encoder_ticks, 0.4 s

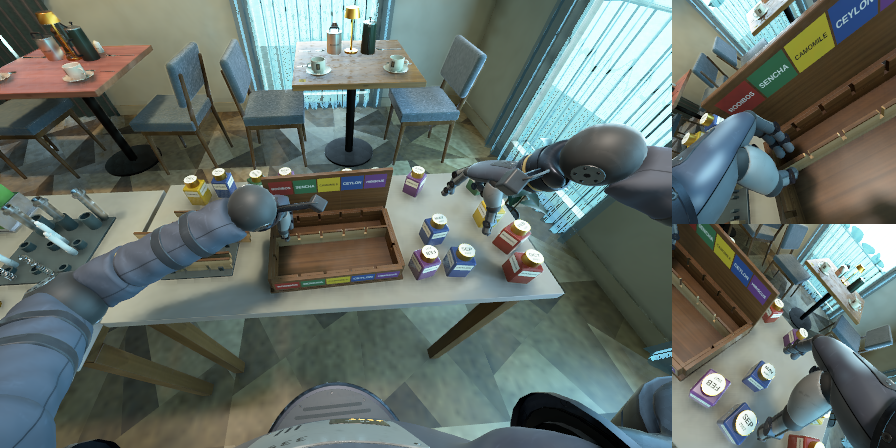R joints 66 84 -60 129 -107 64 -148, 451 -303 174, 0 0 -100, 96 29 0, 96, tips 15 -11 123, 23 106 124, 6 106 125, -10 40 66, -21 39 59. L joints 54 32 -64 118 29 -94 71, 508 80 70, 0 -4 -100, -100 -3 0, 19, tips 14 -28 124, 24 -62 125, 7 -62 124, -10 -42 59, -22 -40 53. Torso joints 666. Base. Head -5 51. Camera 126 -7 552, 63 -5 -77, -9 -100 0
2800,2998,1364,3520,833,2778,363,96,15,-11,123,23,106,124,6,106,125,-10,40,66,-21,39,59,2657,2410,1316,3388,2376,976,2853,19,14,-28,124,24,-62,125,7,-62,124,-10,-42,59,-22,-40,53,666,0,0,2048,1992,2626

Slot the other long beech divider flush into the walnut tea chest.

2799,2998,1364,3519,833,2777,362,96,15,-12,123,23,106,124,6,105,125,-10,40,67,-21,39,59,2618,2561,1359,3524,2385,1013,2830,19,15,-30,124,24,-64,126,7,-64,125,-10,-42,63,-22,-40,58,666,0,0,2048,1993,2625
